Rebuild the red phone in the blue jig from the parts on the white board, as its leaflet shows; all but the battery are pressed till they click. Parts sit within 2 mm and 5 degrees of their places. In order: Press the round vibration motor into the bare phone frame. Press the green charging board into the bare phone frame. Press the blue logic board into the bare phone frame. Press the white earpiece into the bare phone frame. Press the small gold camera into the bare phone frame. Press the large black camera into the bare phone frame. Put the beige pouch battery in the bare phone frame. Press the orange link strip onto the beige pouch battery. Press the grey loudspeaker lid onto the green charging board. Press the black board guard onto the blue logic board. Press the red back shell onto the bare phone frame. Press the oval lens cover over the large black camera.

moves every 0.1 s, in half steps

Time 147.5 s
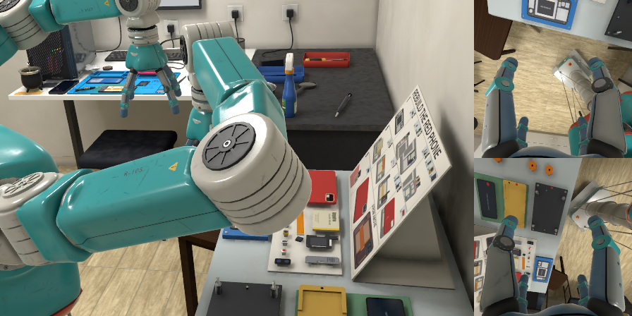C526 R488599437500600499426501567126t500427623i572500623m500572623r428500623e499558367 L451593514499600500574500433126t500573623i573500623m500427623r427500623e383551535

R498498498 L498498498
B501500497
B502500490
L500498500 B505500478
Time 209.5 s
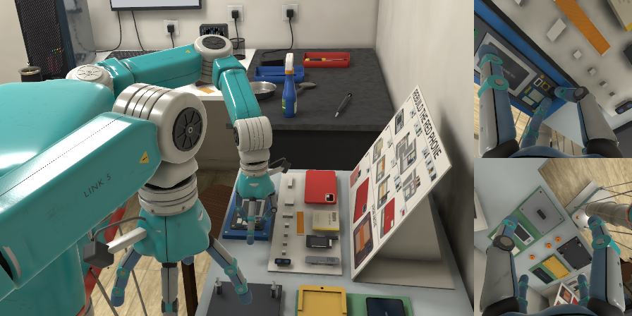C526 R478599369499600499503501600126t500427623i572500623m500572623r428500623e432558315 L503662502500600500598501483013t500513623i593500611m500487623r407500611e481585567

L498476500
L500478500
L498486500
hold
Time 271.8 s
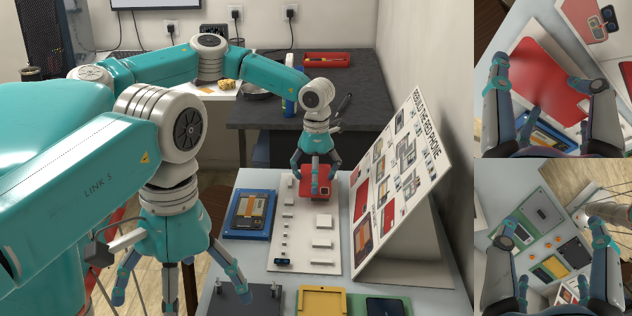C526 R479599369499600499503501600126t500427623i572500623m500572623r428500623e432558315 L539656540499600501599501485062t500537623i583500619m500462623r420500620e477584572

L394482445
L388490443i498500501
L388498441
L390506441
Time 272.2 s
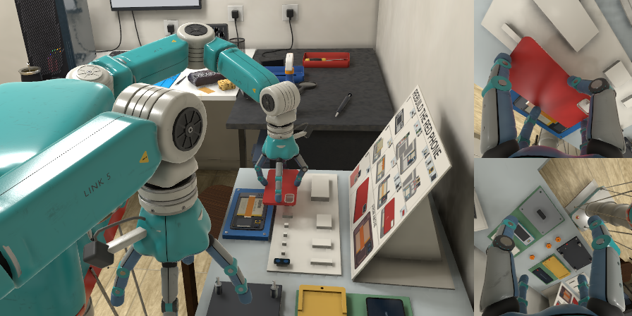C526 R478599369499600499503501600126t500427623i572500623m500572623r428500623e432558315 L516654528500600501599501485062t500537623i580500620m500462623r420500620e470580579

L404514448
L429522463
L458522477e506506496
L481512491
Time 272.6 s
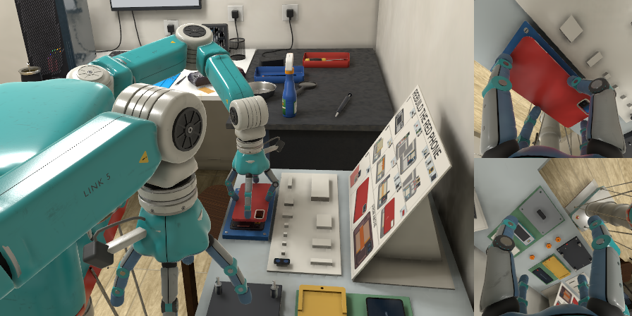C526 R478599369499600499503501600126t500427623i572500623m500572623r428500623e432558315 L500658520499600501599501485062t500537623i580500620m500462623r420500620e469581580

hold
hold
L500496500
hold
hold
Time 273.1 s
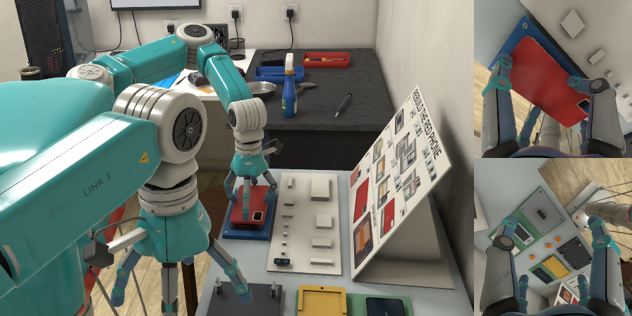C526 R478599369499600499503501600126t500427623i572500623m500572623r428500623e432558315 L500659520499600501599501485062t500537623i580500620m500462623r420500620e469581580

hold
L500496500
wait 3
L498508500
L496520498
L496520498
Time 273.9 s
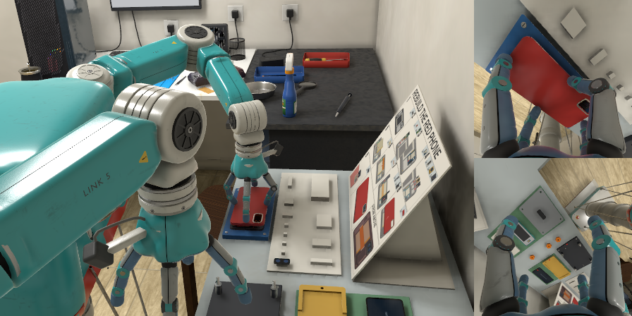C526 R478599369499600499503501600126t500427623i572500623m500572623r428500623e432558315 L500661520499600501599501485062t500537623i580500620m500462623r420500620e470582580

L500514500
L500512500
L498512500
L498520500
